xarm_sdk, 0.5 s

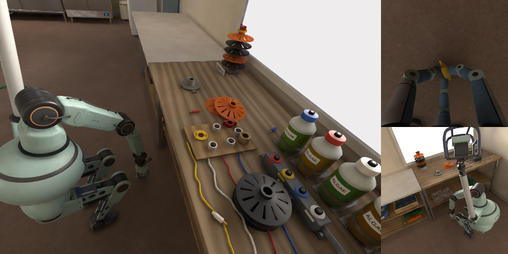R 356 48 37, 1 0 -100, -24 -97 0, 16, tips 0 -15 145, 14 8 145, -14 7 145. Base. Camera 42 -738 1324, 51 53 -67, 78 -62 10
arm.set_servo_cartesian([355.7, 47.8, 36.9, -179.8, -0.4, -13.8])
arm.set_gripper_position(93)
arm.move_thumb(0.0, -15.4, 145.2)
arm.move_index(14.5, 7.9, 145.4)
arm.move_middle(-13.8, 7.1, 144.7)
base.move(0.0, 0.0, 0.0)

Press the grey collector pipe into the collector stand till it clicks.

arm.set_servo_cartesian([351.6, 59.4, 71.3, -181.6, 4.0, -14.4])
arm.set_gripper_position(4)
arm.move_thumb(0.0, -14.1, 143.8)
arm.move_index(7.2, 4.8, 142.1)
arm.move_middle(-8.8, 8.2, 143.7)
